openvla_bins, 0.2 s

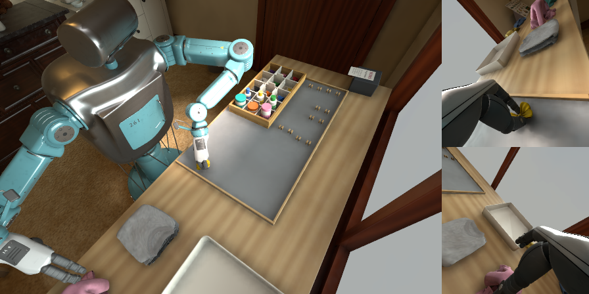R -382 275 514, 7 59 81, 90 32 -31, 96, tips 15 -12 123, 21 106 124, 4 106 125. L -73 73 868, 7 59 81, -19 -79 59, 2, tips 15 -33 124, 16 -57 126, 6 -43 74. Base. Camera 763, -7 -59 -81

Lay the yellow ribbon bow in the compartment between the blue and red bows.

128 128 128 128 128 128 255 128 128 128 128 128 128 128 128 128 128 128 128 128 128 128 0 129 128 127 128 129 127 128 128 128 128 128 128
